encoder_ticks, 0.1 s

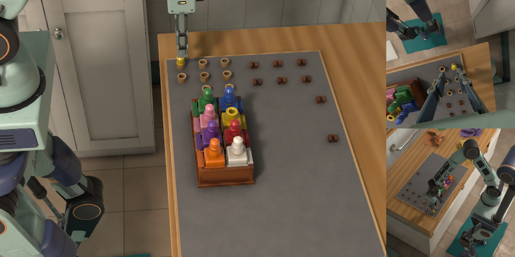R joints -9 30 28 119 -25 36 53, 385 220 102, 1 -1 -100, -1 100 -1, 33. Torso joints 418. Base. Camera 333 -857 1037, 5 65 -76, 100 -8 0
1948,2394,2362,3404,1767,2457,2652,33,418,0,0,2048

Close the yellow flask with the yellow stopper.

1918,2419,2347,3401,1753,2432,2679,33,418,0,0,2048
